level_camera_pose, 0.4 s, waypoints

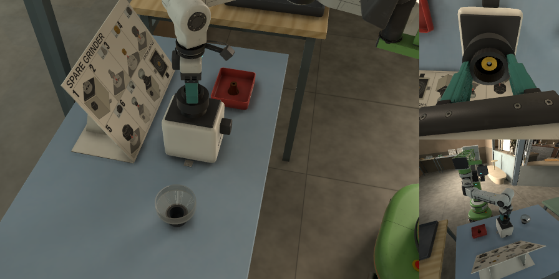R -45 763 836, 0 100 0, -1 0 -100, 55. Camera 981, 0 75 66, 100 0 0
R489691459500600500499500400055

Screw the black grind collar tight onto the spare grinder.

R489693459500600500499500400042
